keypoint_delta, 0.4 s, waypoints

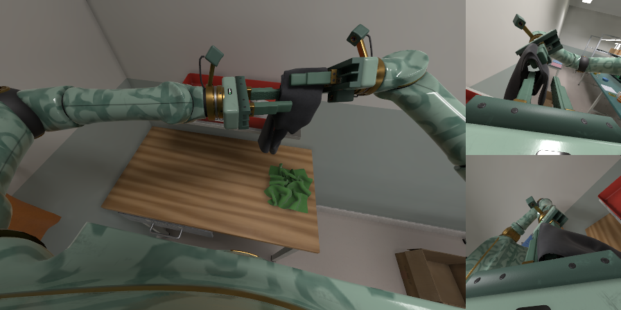R 119 195 318, -100 0 -8, -6 65 76, 6. L 101 227 299, 100 0 6, 6 -1 -100, 30. Base. Head 11 54. Camera 1555, 0 81 58, 100 0 0

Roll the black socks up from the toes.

R493495498500504504500498497 L500500500500500500500500500 B500500500
